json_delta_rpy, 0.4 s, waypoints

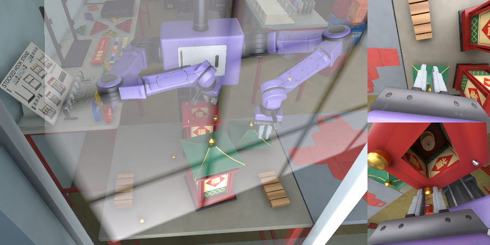R 208 36 215, -35 20 -91, -49 -87 0, 24. L 398 219 182, 0 0 -100, -18 -98 0, 16. Base. Camera 1127 -92 971, -72 0 -69, 4 100 -4

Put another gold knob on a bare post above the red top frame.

{"right": {"position": {"x": -0.2, "y": -0.2, "z": -0.2}, "rotation": {"roll": 0.0, "pitch": -0.1, "yaw": 0.0}, "grip": 0.40}, "left": {"position": {"x": 0.1, "y": 0.0, "z": -0.1}}, "base": {"forward": 0.3, "left": 0.0, "turn_left": 0.0}}
